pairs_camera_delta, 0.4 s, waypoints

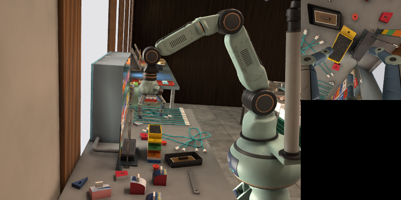R -13 57 1267, -7 97 24, -100 -6 -3, 100, tips 0 -58 147, 50 29 146, -50 29 146. Base. Camera 577, 7 -97 -25

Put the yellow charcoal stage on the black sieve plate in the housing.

position x=+22 y=+38 z=+32 rotation rx=+0.0 ry=+0.1 rz=-0.4 grip=+1 thumb thumb_x=+0 thumb_y=+0 thumb_z=+0 index index_x=+0 index_y=+0 index_z=+0 middle middle_x=+0 middle_y=+0 middle_z=+0 | base forward=+0 left=+0 turn_left=+0.0
